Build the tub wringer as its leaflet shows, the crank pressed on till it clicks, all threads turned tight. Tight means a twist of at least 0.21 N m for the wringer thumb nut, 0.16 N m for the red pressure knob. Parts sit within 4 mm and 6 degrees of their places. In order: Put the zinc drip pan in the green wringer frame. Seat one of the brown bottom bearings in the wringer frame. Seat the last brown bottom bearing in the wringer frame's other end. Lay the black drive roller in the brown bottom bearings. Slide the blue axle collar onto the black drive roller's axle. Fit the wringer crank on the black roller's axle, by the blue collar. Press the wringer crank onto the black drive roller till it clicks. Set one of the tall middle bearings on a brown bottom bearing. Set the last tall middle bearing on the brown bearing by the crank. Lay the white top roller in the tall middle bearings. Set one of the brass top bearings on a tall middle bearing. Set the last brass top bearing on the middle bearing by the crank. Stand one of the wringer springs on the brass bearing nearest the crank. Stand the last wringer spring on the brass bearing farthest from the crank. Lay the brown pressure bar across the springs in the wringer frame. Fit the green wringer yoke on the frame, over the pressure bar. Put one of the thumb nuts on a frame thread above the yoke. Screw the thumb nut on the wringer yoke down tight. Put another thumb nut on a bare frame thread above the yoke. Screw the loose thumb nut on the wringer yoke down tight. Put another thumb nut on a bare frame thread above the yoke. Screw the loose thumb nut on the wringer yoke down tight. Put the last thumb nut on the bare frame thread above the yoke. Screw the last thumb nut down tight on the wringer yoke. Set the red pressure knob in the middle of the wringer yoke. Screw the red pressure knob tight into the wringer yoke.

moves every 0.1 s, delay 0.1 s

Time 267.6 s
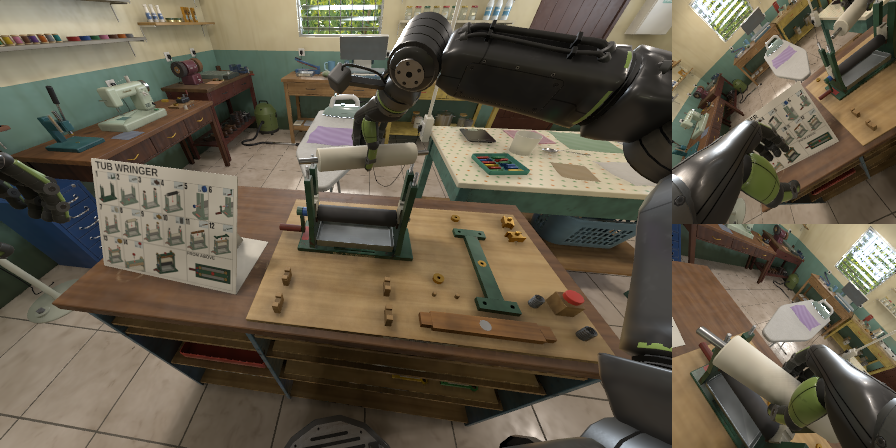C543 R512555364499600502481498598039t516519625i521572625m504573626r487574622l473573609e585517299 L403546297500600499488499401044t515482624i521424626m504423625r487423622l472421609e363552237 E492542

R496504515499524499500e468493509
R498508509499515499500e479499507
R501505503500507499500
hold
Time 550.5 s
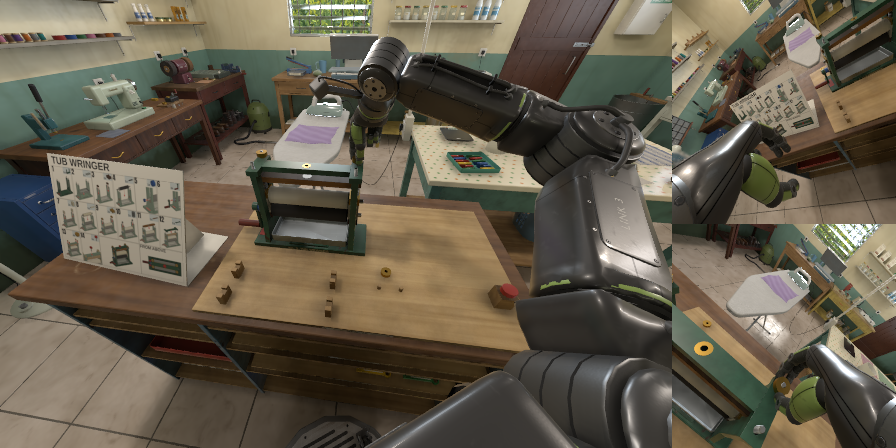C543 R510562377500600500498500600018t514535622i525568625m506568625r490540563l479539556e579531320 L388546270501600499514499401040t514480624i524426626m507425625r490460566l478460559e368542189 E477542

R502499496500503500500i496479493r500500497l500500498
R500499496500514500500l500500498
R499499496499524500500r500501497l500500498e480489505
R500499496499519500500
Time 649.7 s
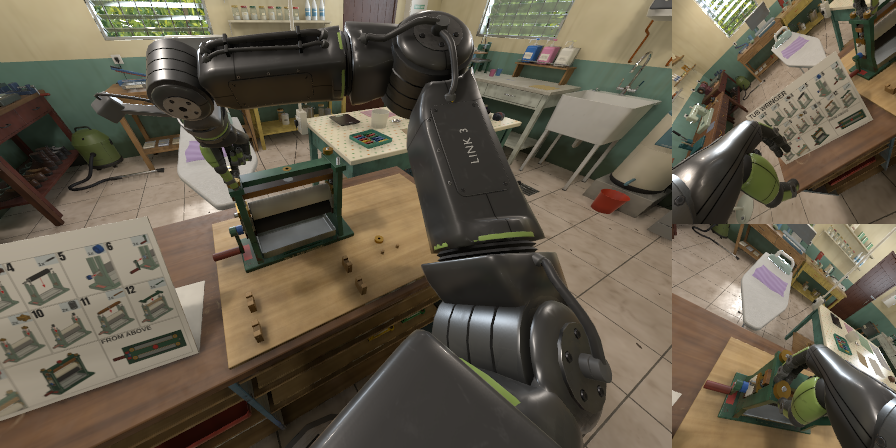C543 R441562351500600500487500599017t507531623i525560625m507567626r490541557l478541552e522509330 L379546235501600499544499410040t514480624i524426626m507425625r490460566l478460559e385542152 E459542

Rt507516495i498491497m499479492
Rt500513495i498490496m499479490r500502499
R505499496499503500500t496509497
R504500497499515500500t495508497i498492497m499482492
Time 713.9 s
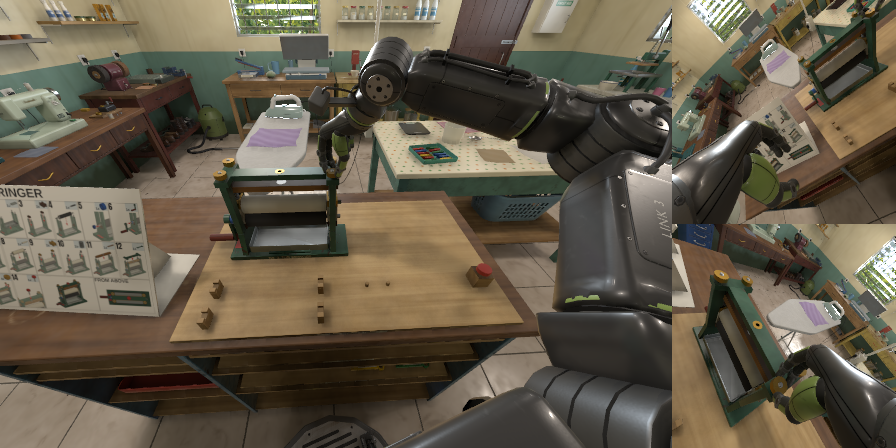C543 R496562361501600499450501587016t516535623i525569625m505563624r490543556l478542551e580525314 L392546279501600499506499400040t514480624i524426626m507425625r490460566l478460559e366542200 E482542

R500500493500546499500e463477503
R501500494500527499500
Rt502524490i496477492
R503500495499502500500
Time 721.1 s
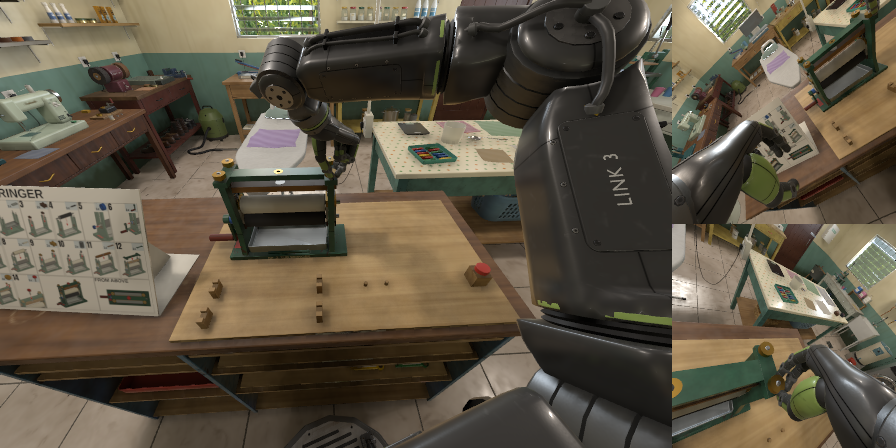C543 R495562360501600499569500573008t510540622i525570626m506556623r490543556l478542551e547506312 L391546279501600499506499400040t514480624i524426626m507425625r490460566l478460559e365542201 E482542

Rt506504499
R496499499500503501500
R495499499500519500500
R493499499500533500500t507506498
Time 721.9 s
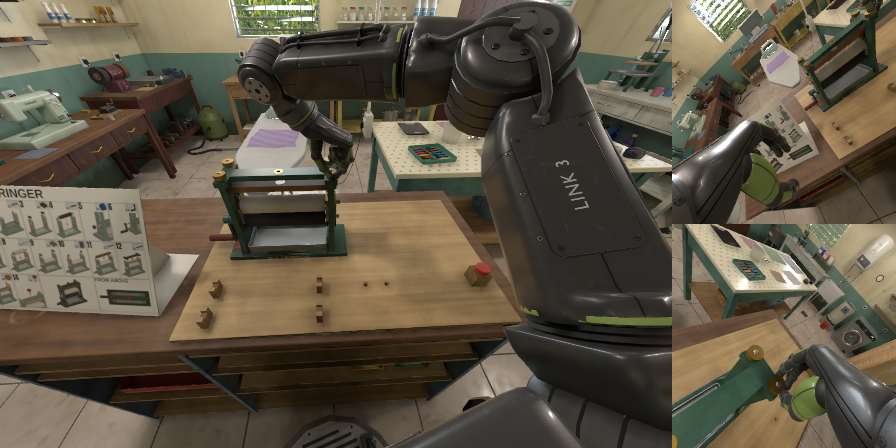C543 R494562360501600499590499543007t507542621i525569626m506558624r490543556l478542551e537509314 L391546279501600499506499400040t514480624i524426626m507425625r490460566l478460559e364542201 E482542

R498499504t509503500i498487497m500498499
R499499507t509502500i498488497
R499499506500500501500t509498501i498492498m500502500r500499502l500499501
Rt508490502i499499499m500509502r500499504l501498505
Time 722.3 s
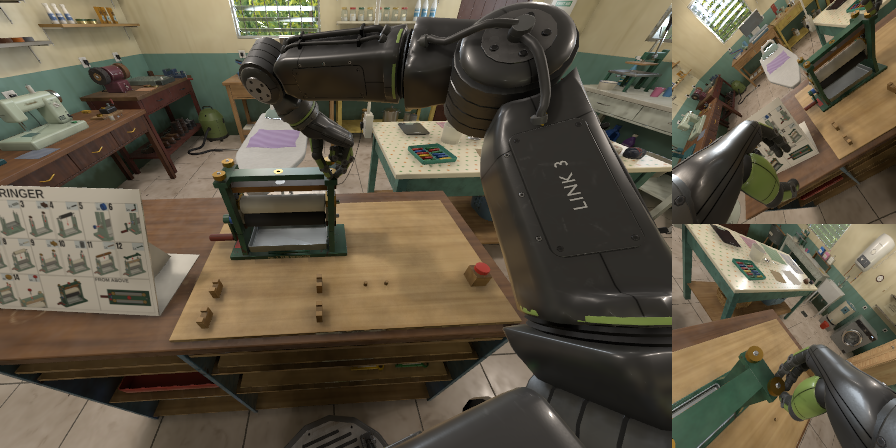C542 R494562361501600499590499543007t506539622i525567626m506557623r490543556l478542551e537509314 L391546279501600499506499400040t514480624i524426626m507425625r490460566l478460559e364542201 E482542

Rt508485502i499504499m500513502r500498508l500499505
Rt507488501m500511501r500499505l501498507
Rt505491501i499503499m500508500
Rt502497501m500503500r500500502
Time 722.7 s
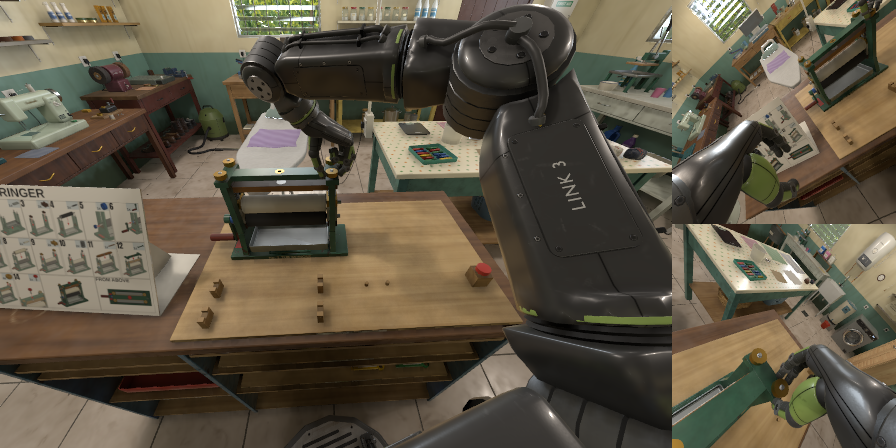C543 R494562362501600499590500543029t514525624i524569625m506569625r490540563l478540556e537509314 L391546279501600499506499400040t514480624i524426626m507425625r490460566l478460559e365542200 E482542

R503498498m501500500l500500501
R503498499500497500500t499502500m500498500r500500502
R502499499500480500500r500500502e516493497
R502500499500461500500
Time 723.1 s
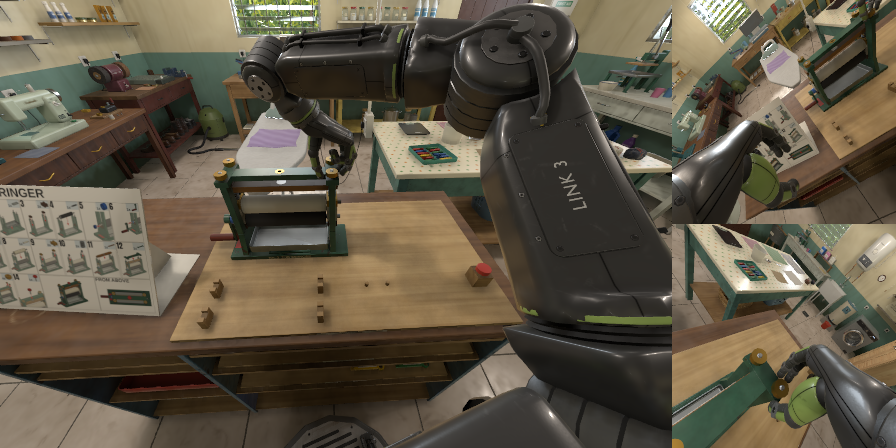C543 R494561362501600499589500545034t516522625i523571625m507571625r490540564l479539559e538509314 L391546279501600499506499400040t514480624i524426626m507425625r490460566l478460559e365542201 E482542

R503499499500452500500
R503498499500450501500e547501497
R502498499500450501500
R502499499500450501500
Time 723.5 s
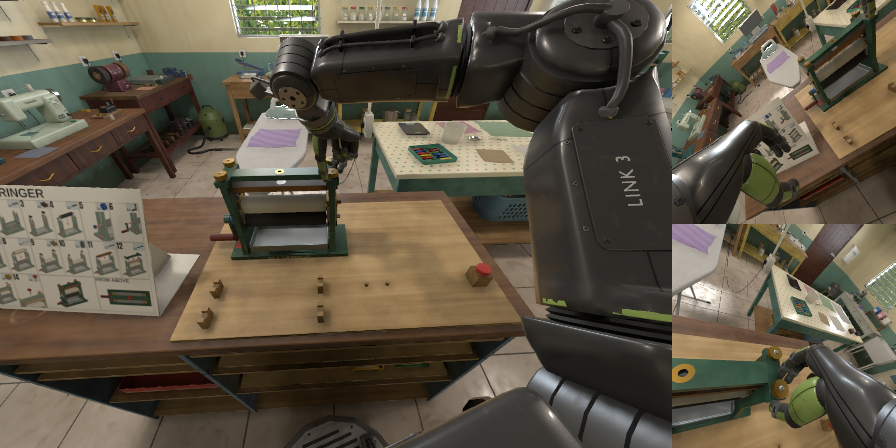C543 R494562362501600499544500590033t515523625i523571625m506571625r490540566l479539560e555507312 L391546279501600499506499400040t514480624i524426626m507425625r490460566l478460559e365542201 E482542

R502499500500451501500e543518500
R502499500500455501500t500506500i501496501m500494500
R501499500500471501500i501490501m500490500
Rt500505500i500490500m500495500
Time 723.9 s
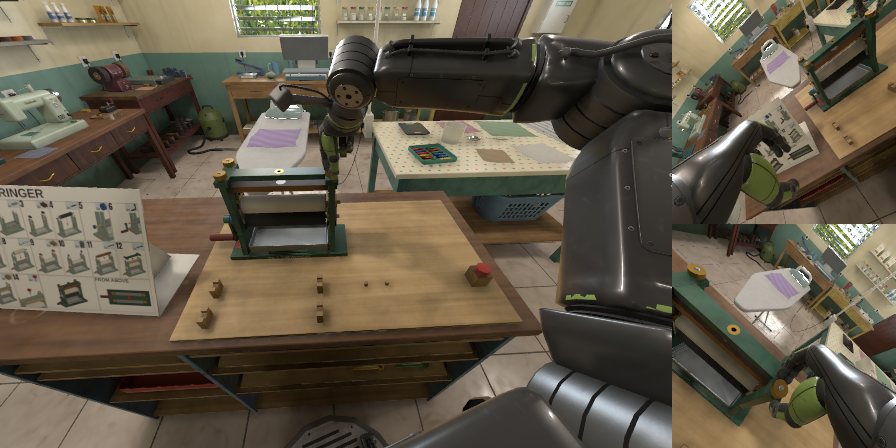C543 R494561362501600499474501596031t515524625i523571625m506569625r490540566l479539559e573514312 L391546279501600499506499400040t514480624i524426626m507425625r490460566l478460559e365542200 E482542

R501499499t500505500i500496500m501500500
Rt500506498i499495498m500497498
Rt502519494i498489496m500490496r500500498l500501498
Rt503522492i498486496m499487495r500500497l501500497
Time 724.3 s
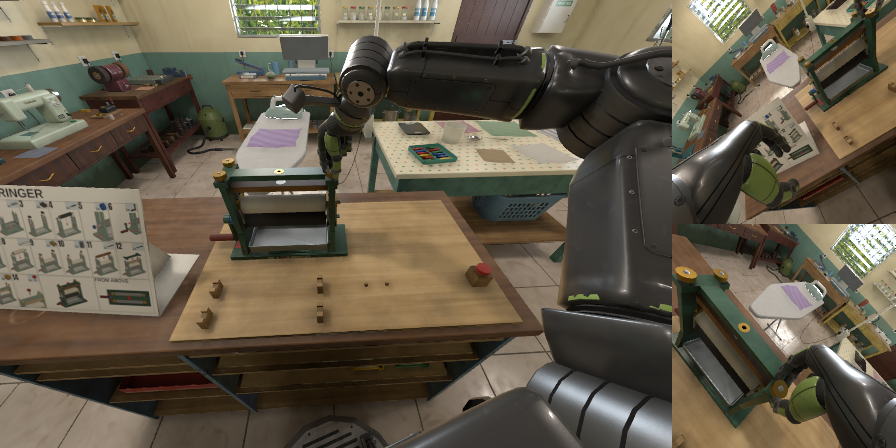C543 R495562362501600499465501594021t515529625i524565626m506565625r490540566l479539560e576516312 L391546279501600499506499400040t514480624i524426626m507425625r490460566l478460559e365542200 E482542

R503499497500503500500t503524491i497485495m499486494l501501497
R504498494500506500500m499487495r500500497l501501497
R505498494500511500500t503524491i497484495r500500497
R506499494500516499500t503524491i497481494m500485494l500500498
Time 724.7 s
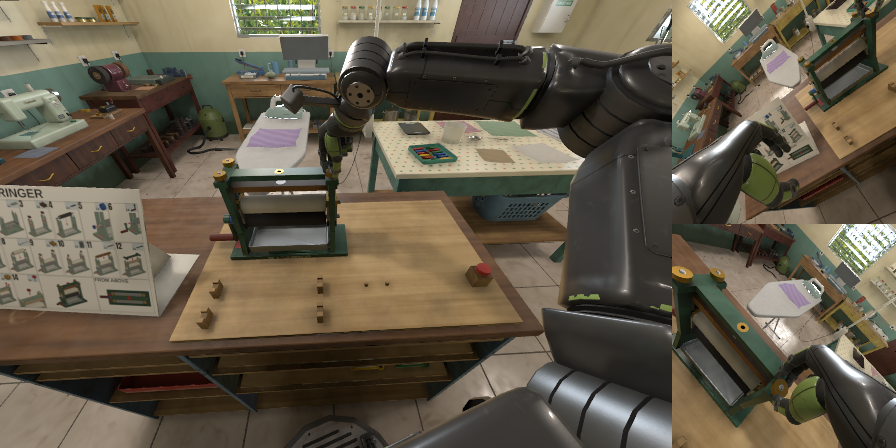C543 R495562361500600499469501595017t515532623i525565626m505564625r491540563l479540556e576515311 L391546279501600499506499400040t514480624i524426626m507425625r490460566l478460559e365542200 E482542

R505499494500527499500r499500497l500500498e479484498
R503499494499537499500t505521492i495483494l500500498e467480499
R501499494499541499500t506517493m500486494r500501497l500501498e460483501
R499499494500539500500t507514495i495484495l500501498e459488502
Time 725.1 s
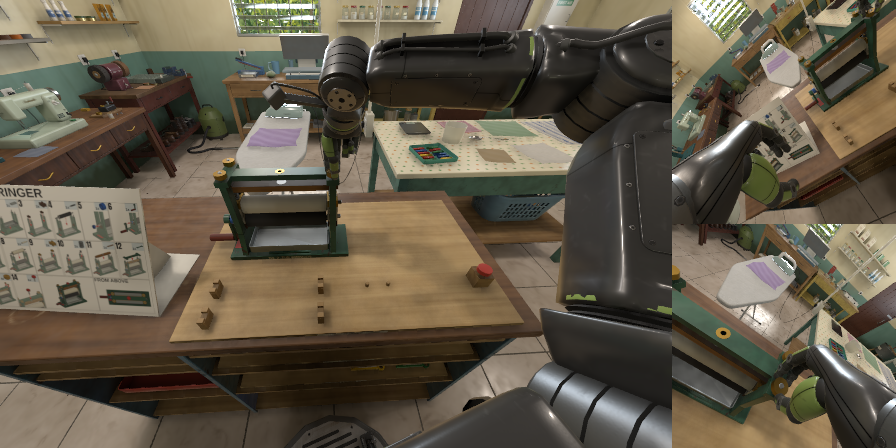C543 R496562360500600499506501600016t512534623i526566626m505565626r490540559l479540553e568509310 L391546278501600499506499400040t514480624i524426626m507425625r490460566l478460559e365542199 E482542

R498498494500525500500t507511496i496483495m501492497r500501498
Rt509510497m501493497r500501499l500501499
Ri496483495
R498498496t508509497i497480493m500495497r499501499
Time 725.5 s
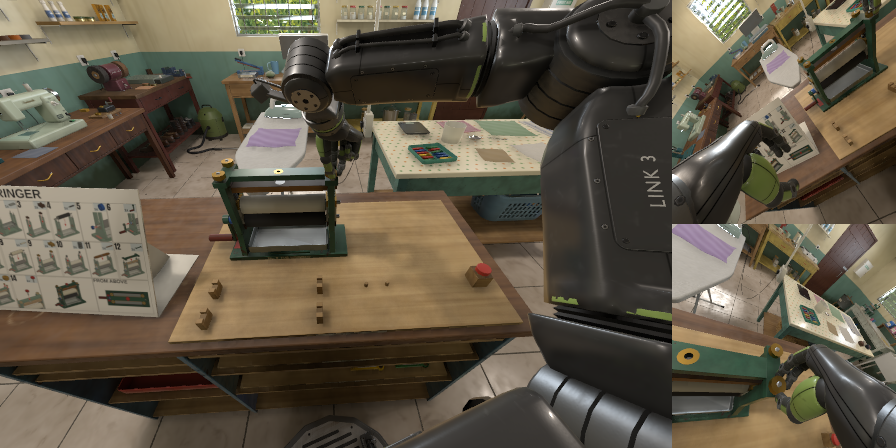C543 R495562360501600500541500591013t512536622i525569627m506560624r490541557l478541551e558506311 L391546278501600499506499400040t514480624i524426626m507425625r490460566l478460559e365542199 E482542

R496498497500503500500i497481494m500497499r499501499
R494498497500519500500
R493498497499533500500t506510497i496480494m500500501
R493499497500526500500
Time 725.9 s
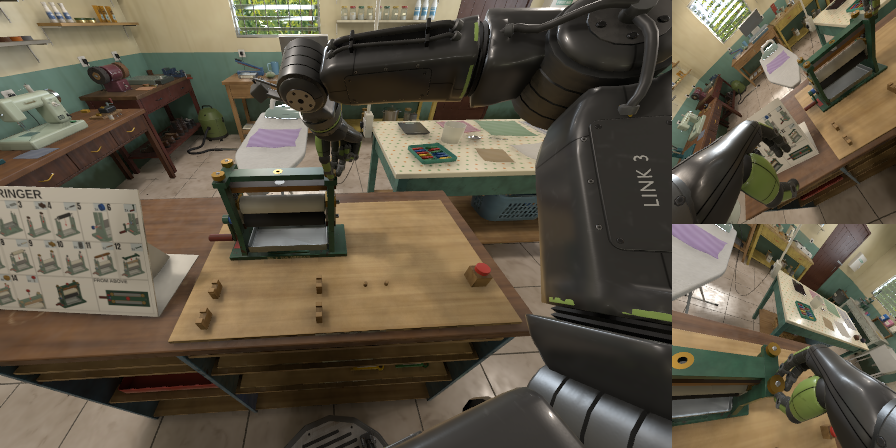C543 R495562360501600499552500586011t513536622i525568626m506556623r490542556l478542551e553506312 L391546279500600499506499400040t514480624i524426626m507425625r490460566l478460559e364542200 E482542

Rt510509498i496482495
Rt507509497i497485496m500498498
R496498497t507507497i498486496
Rt506506498i498486496m500499499
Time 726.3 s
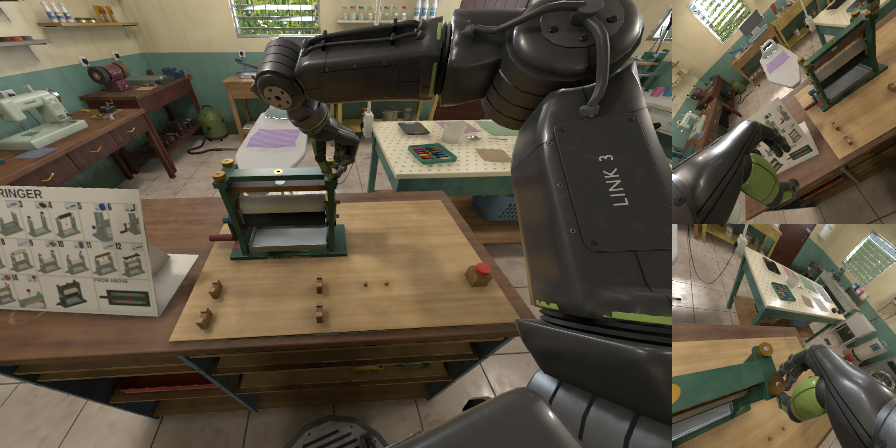C543 R494562360501600500570500572009t510538622i525568627m506557623r490542556l478542551e547507312 L391546279501600499506499400040t514480624i524426626m507425625r490460566l478460559e364542200 E482542

Rt507505499
R495498498499503500500t507507498
R494498498499520501500m500498499e476501500
R493498499500534501500e464504500
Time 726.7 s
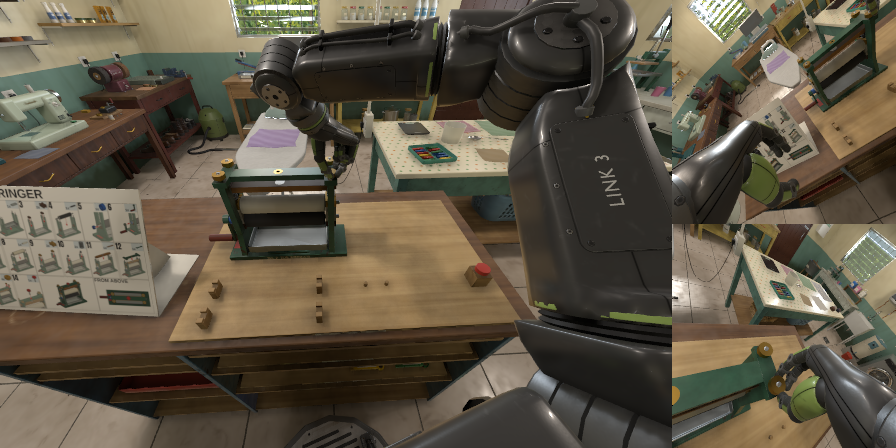C543 R494562360501600499574500568009t509538621i526568626m506558623r490542556l478542551e546507313 L391546279500600499506499400040t514480624i524426626m507425625r490460566l478460559e364542200 E482542

R493498498500525500500
R494499498500510500500
Rt508508498i496485496m500494498
Rt507509497i496484496m500493497
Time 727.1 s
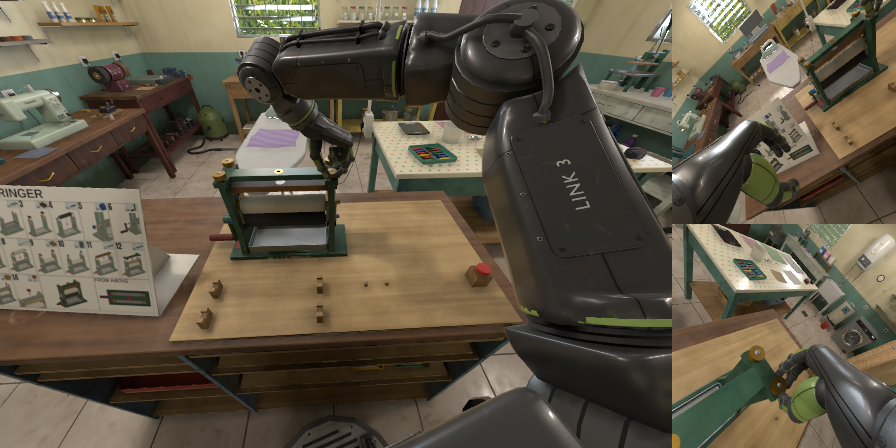C543 R494562360501600499590499543012t508538621i526569626m506561624r490542556l478542551e537508313 L391546279501600499506499400040t514480624i524426626m507425625r490460566l478460559e365542200 E482542

R497499498m500492497
R497499498500502500500m500493497
R496499499500515500500
R495499499500525501500
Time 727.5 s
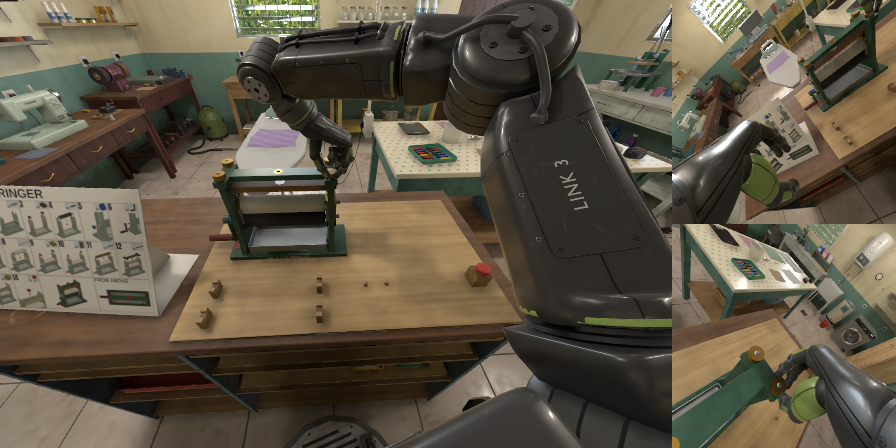C543 R493562360501600499592499540011t508538621i526568627m506560624r490542556l478542551e536508313 L391546279501600499506499400040t514480624i524426626m507425625r490460566l478460559e364542200 E482542

R494499499500519501500
hold
Rt507506498i497486496
hold
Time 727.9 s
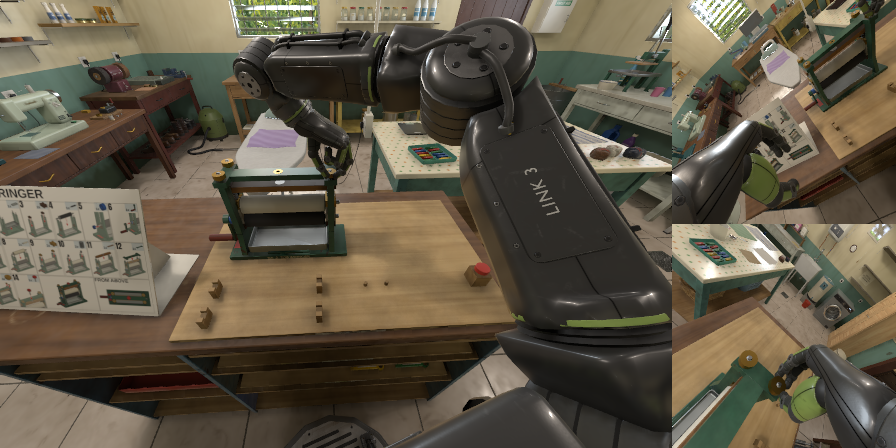C543 R493562360501600499598499518009t508539621i526567626m506560624r490542556l478542551e530511314 L391546279501600499506499400040t514480624i524426626m507425625r490460566l478460559e364542201 E482542

R496499500
R499499503
R501499506t505504499i498490497m500495498
Rt502502500i499497500m500499500
R500498504t501501500i500503501m500502501
Rt502498500i500505500m500504500
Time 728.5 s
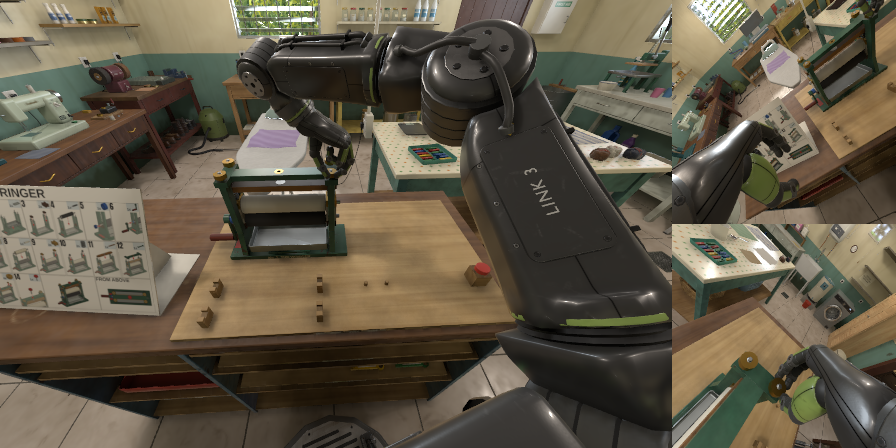C542 R494562362501600498598499519010t506537621i525566626m506559624r490542556l478542551e531512315 L391546279501600499506499400040t514480624i524426626m507425625r490460566l478460559e365542201 E482542

R500499504t502496500i501506500m500505500
Rt507490502i500505499m500508500r500500503l501498503
Rt510487503i499502499m500508501r500499504l500499503
Rt511488503i498499499m500507501r500498507l501498505
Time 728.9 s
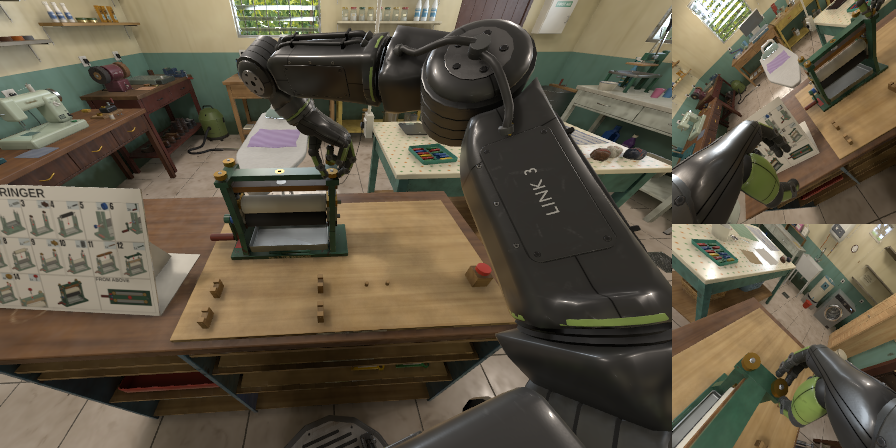C543 R494561362501600499598500519023t507531622i526572626m506567624r490542557l478541552e531512314 L391546279501600499506499400040t514480624i524426626m507425625r490460566l478460559e365542201 E482542

R502499499500497500500t505494501m500502500r500500504l500499503
R502499498500477500500t501500500m500499500r500500503
R503499498500454500500t499502500i500499500r500500502l500500502e537483495
R503498498500443501500r500500502
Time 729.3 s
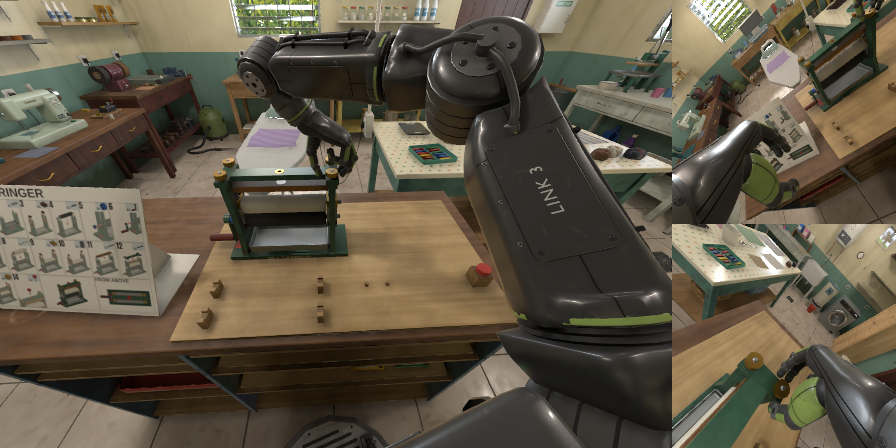C543 R494562362501600499595500532035t516521624i524572625m506572625r490541563l478540556e535510314 L391546279501600499506499400040t514480624i524426626m507425625r490460566l478460559e366542200 E482542

R503498498500442501500r500500502
R503499499500442501500l501500502e555503498
R502499500500442501500r500499501
R501499500500441501500r500499501
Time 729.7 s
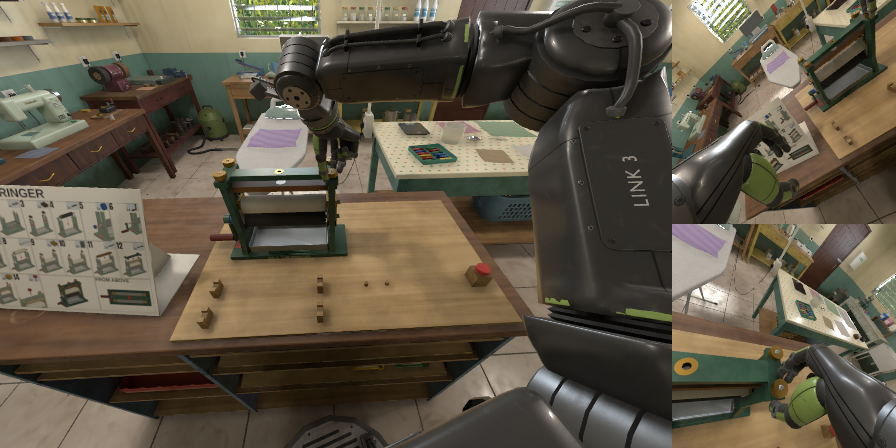C543 R494562362501600498538501593033t515523624i524571625m506571625r490541565l478540558e557507313 L391546279501600499506499400040t514480624i524426626m507425625r490460566l478460559e365542201 E482542

R502499500501446501500t500506500i500494500m500494500e545523499
R503498500501466501500t500503500i500498500m500499500
R502498500t501515496i499492498m500493498r500500498l500500498
Rt499504500i500499500m500495500r501500500l500499500
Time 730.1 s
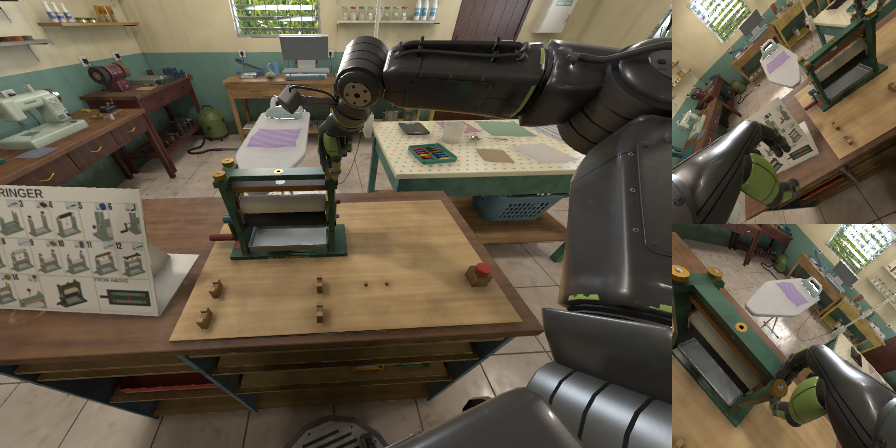C543 R494561362501600500466501594026t516526624i524568626m506568625r490540566l479539560e575515312 L391546279501600499506499400040t514480624i524426626m507425625r490460566l478460559e365542200 E482542

Rt499497501m500496501r500500501
R500499499500500500500t500502499i500498499m500501500r500500501l500500501
R501500499t502518494i499491497m500495497r500500498l500501498
Rt502520493i499490497m500493496r500500497l501500497
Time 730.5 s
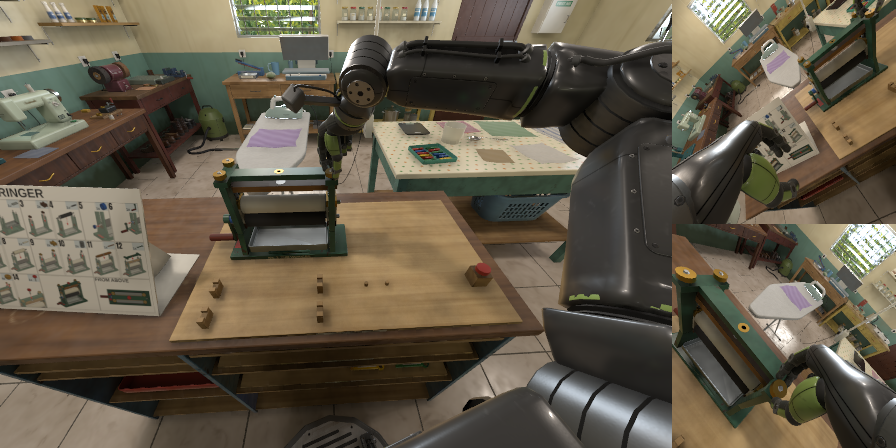C543 R494561362501600500465501594023t515528624i524567625m506565625r490540566l479539559e575515312 L391546279501600499506499400040t514480624i524426626m507425625r490460566l478460559e365542201 E482542

Rt502521493i498489497m500491496r500500497l501501497
R502499497500503500500t502522492i498488497m500490496r500500497l501501497
R504499495500507500500t502523492i498487497m499489496r500500497
R505499494500511500500t503524491i498485496m499487495r500500497l500500498
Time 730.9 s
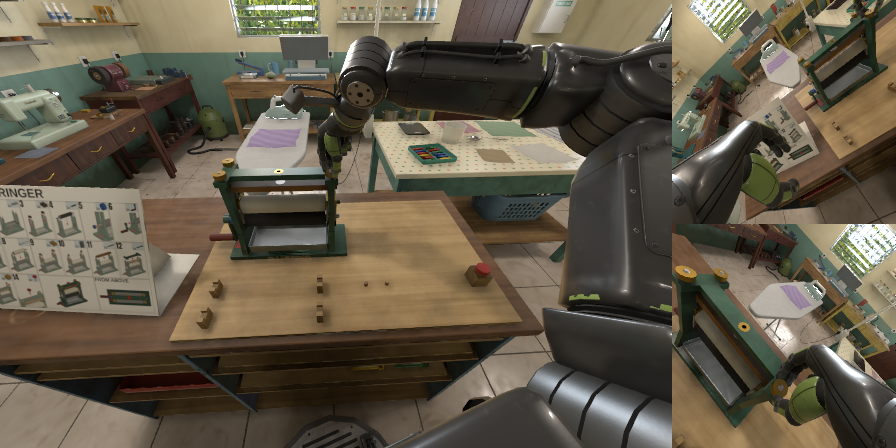C543 R495561362501600500466501594019t515531623i524566625m506565624r490540562l479540556e575515312 L391546279501600499506499400040t514480624i524426626m507425625r490460566l478460559e365542200 E482542

R506499495500516500500t504526489i497482494m499485494r500500497l500500498
R504499495499524500500t504528487i496479492m500483492l500500498
R503499495499529500500t505528487i495478492m500483492r500501497l500501498e475485500
R502499495500520499500t506527488i495477492l500501498
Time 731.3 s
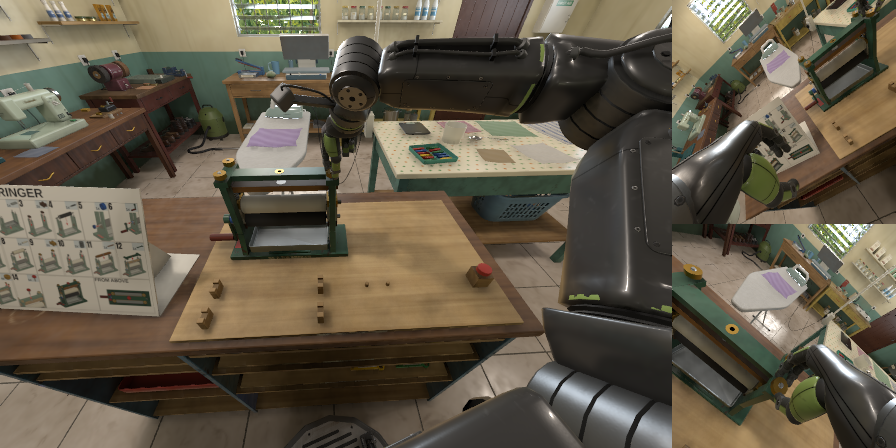C543 R495561360500600500490500599016t513535622i526568626m505564624r490540559l479540553e572512311 L391546279501600499506499400040t514480624i524426626m507425625r490460566l478460559e365542200 E482542

R502499495500508499500
Rt509525489i496479493r499501499l500501499
hold
R503499495499504499500t509523490m500484493r499502499
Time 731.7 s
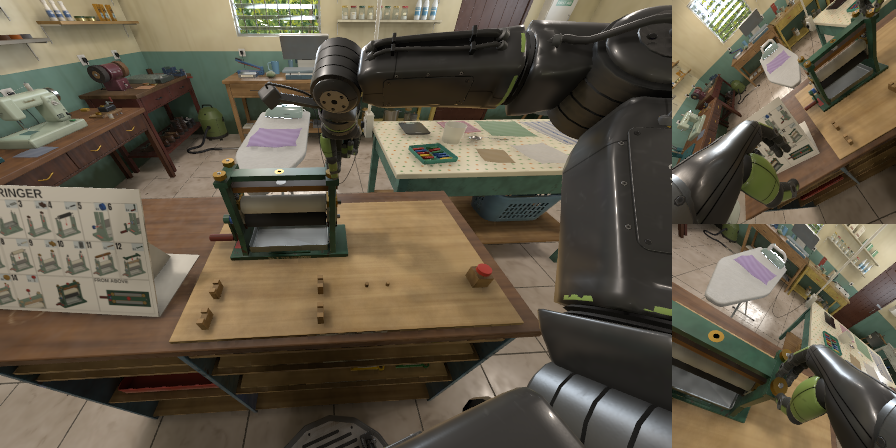C543 R495562360500600500507500600015t511535622i525567625m506565624r490541557l478541551e568509310 L391546278501600499506499400040t514480624i524426626m507425625r490460566l478460559e365542199 E482542

R500499495499520500500t507522491i496478492m500488495
R498500495499534500500t506520492i496480494m500491496
R497500495499526500500t507519493i496481494m500493497
R499500496499511499500t509517493i495480493
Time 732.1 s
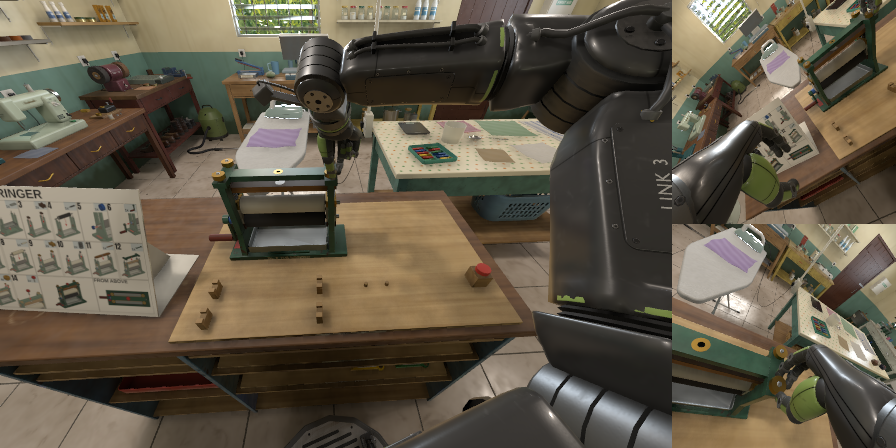C543 R495562360500600500533500595013t511537622i526569626m505561623r490543556l478542551e560507311 L391546278501600499506499400040t514480624i524426626m507425625r490460566l478460559e365542200 E482542

R499499497500502500500t510514494i497477492
R498499497t509516494i497474491m500493498
Rm500498500
R496499498499503500500t507515495i496478494m500501502
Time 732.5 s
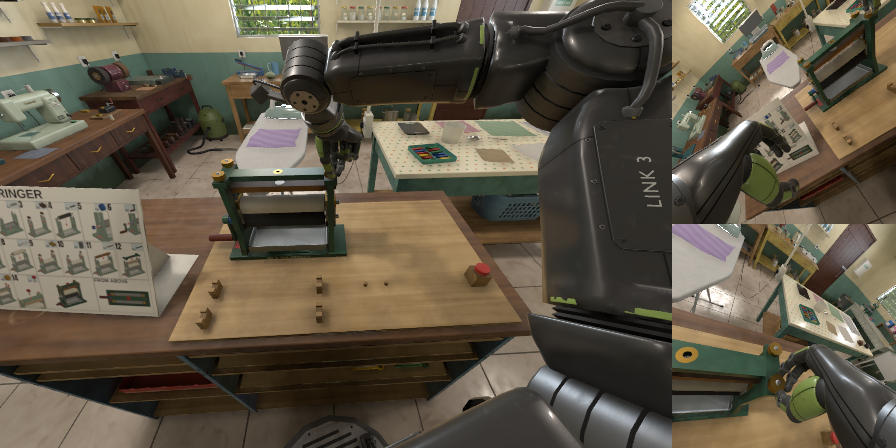C543 R495562360501600500542500591008t513539622i525569626m506554621r490543556l478542551e557507312 L391546279500600499506499400040t514480624i524426626m507425625r490460566l478460559e364542200 E482542

R495499498499519500500t508514495i496480494m500503502e476496499
R493499498500533500500t508513496i497481495m500504502e462496500
R494499498500525500500t509510497i497482495
R495499498500510500500t512506498i497483495
